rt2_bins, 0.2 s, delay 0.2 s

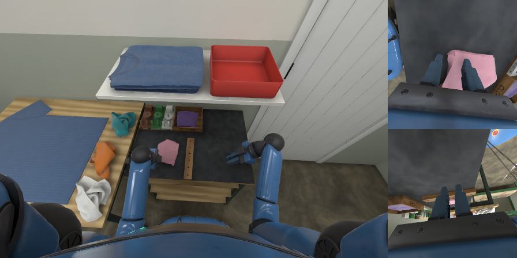R 430 -157 89, 0 60 -80, -100 0 0, 15. L 433 218 31, 32 0 -95, 95 0 32, 39. Head 3 54. Camera 103 4 794, 58 3 -81, 5 -100 0

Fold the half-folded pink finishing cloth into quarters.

0 128 128 128 128 128 128 213 129 128 125 128 128 128 148 128 128
